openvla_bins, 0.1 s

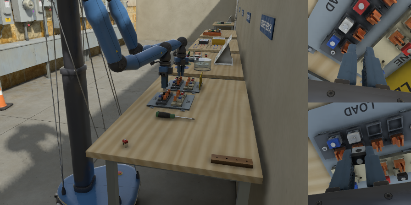R 63 -102 1620, 0 94 34, 33 -32 89, 21. L 186 -197 1895, 0 94 34, 97 -8 23, 14. Base. Camera 564, 0 -94 -34

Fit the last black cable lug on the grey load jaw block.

129 123 144 129 124 127 0 128 128 128 128 128 128 39 128 128 128
